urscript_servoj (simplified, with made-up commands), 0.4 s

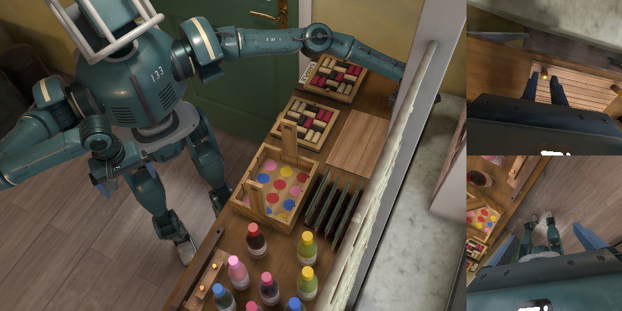R joints 115 39 -86 119 -63 97 -97, 333 -115 352, 0 0 -100, 0 -100 0, 110. L joints 74 72 -108 32 116 -69 -7, 342 729 56, -2 0 -100, 60 -80 -1, 24. Torso joints 488. Base. Camera 968 6 1221, -55 13 -82, 42 90 -13
right: servoj([2.0086, 0.6745, -1.4971, 2.0816, -1.0996, 1.6974, -1.6909])
right: rq_move(0)
left: servoj([1.2886, 1.2607, -1.8898, 0.5648, 2.0248, -1.2045, -0.1191])
left: rq_move(198)
set_torso([0.488])
set_base([0.000, 0.000, 0.0000])

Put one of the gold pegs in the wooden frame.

left: servoj([1.2459, 1.2366, -1.8791, 0.5274, 2.0546, -1.1909, -0.1398])
